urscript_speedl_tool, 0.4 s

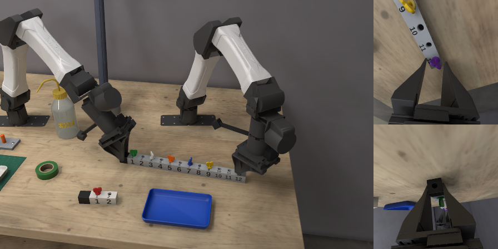R -187 690 832, 59 79 -14, 22 0 97, 25. L 162 666 756, 0 100 -1, 73 1 69, 32. Camera 710, 1 57 82, 100 -1 0

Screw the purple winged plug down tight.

speedl(in_tool([0.000, 0.000, 0.000, 0.00, 0.00, 0.00]), a=5) # right
rq_move(206) # right
speedl(in_tool([0.003, -0.001, -0.002, -0.01, 0.01, -2.22]), a=5) # left
rq_move(145) # left
